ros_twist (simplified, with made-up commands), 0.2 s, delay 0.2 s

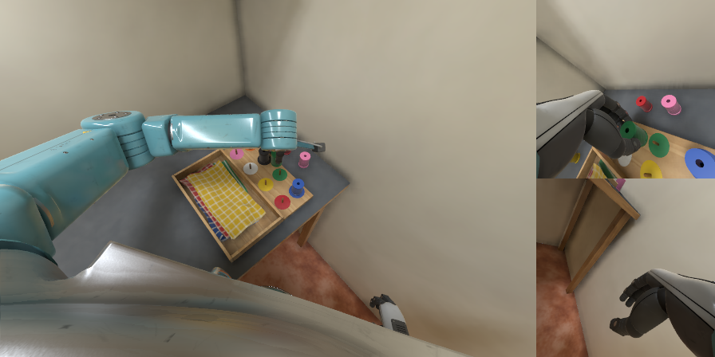R 201 -268 663, 10 0 -100, 100 0 10, 34, tips 15 22 125, 21 71 125, 4 71 126. L 503 98 888, 0 0 -100, -94 -35 0, 27, tips 15 -25 124, 21 -68 125, 4 -66 126. Base. Camera 129 19 1365, 51 15 -85, 27 -96 0

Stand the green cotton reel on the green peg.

right_twist: {linear: {x: 0.000, y: 0.000, z: 0.000}, angular: {x: 0.00, y: 0.00, z: 0.00}}
right_gripper: {position: 0.034}
right_thumb: {thumb_x: 0.000, thumb_y: 0.000, thumb_z: 0.000}
right_index: {index_x: 0.000, index_y: 0.000, index_z: 0.000}
right_middle: {middle_x: 0.000, middle_y: 0.000, middle_z: 0.000}
left_twist: {linear: {x: -0.006, y: -0.016, z: -0.013}, angular: {x: 0.00, y: 0.00, z: 0.00}}
left_gripper: {position: 0.012}
left_thumb: {thumb_x: 0.000, thumb_y: 0.000, thumb_z: 0.000}
left_index: {index_x: 0.000, index_y: 0.000, index_z: 0.000}
left_middle: {middle_x: 0.000, middle_y: 0.000, middle_z: 0.000}
cmd_vel: {linear: {x: 0.000, y: 0.000}, angular: {z: 0.00}}
